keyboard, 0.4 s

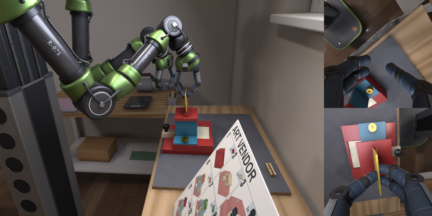R 76 291 824, -7 100 1, -99 -7 14, 0, tips 0 -7 144, 12 7 146, -12 7 146. L 1 332 1045, 0 100 -1, 79 1 62, 26, tips 0 22 146, 12 -21 147, -12 -21 147. Base. Camera 506, -2 39 92, 100 5 0

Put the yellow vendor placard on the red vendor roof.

R> d1 f4 i2 j1 index 0 -2 -1 L> x1
